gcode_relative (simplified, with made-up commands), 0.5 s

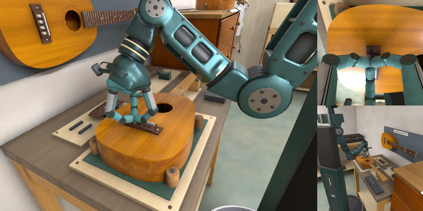R 410 -176 92, 0 1 -100, -96 -28 0, 3, tips 0 -10 135, 9 5 135, -9 5 135. Base. Camera 457 192 343, -25 -83 -50, -95 30 -2

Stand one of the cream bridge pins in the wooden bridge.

G91 G1 X-1.0 Y0.1 Z10.0 A-0.2 B0.1 C-0.2 S8.5
M100 (thumb) 0.0 -4.7 1.5
M100 (index) 5.7 3.9 2.6
M100 (middle) -5.1 2.8 1.4
